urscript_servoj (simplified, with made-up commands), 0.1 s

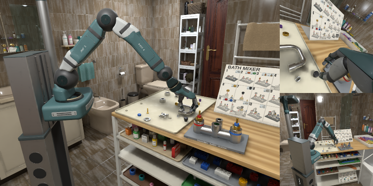R joints 5 35 105 1 14, 661 -32 959, 5 14 -99, 96 -28 1, 25, tips 15 27 124, 24 67 126, 6 67 125. Torso joints 671. Base. Camera 358 -923 1359, 6 95 -31, 100 -8 -4
servoj([0.0909, 0.6103, 1.8412, 0.0228, 0.2420])
rq_move(189)
set_thumb([0.015, 0.027, 0.124])
set_index([0.024, 0.067, 0.126])
set_middle([0.006, 0.067, 0.125])
set_torso([0.671])
set_base([0.000, 0.000, 0.0000])

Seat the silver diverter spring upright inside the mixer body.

servoj([0.0179, 0.6021, 1.9345, -0.0545, 0.2128])
rq_move(188)
set_thumb([0.015, 0.026, 0.125])
set_base([0.000, 0.000, 0.0001])
